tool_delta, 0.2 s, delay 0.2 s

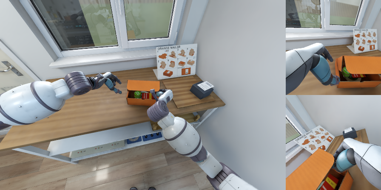R 120 501 483, -27 52 81, 95 -2 32, 0, tips 22 49 153, 25 69 155, 9 55 79. L -158 438 469, 58 80 15, 16 7 -98, 43, tips 21 -14 153, 21 -101 155, 8 -54 93. Base. Head 0 48. Camera 621, 0 74 67, 100 0 0

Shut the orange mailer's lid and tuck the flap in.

R497498503502499500500t501523491i504477490m500500500 L536489478489474522499t500499500i500500500m500500500 B500500500
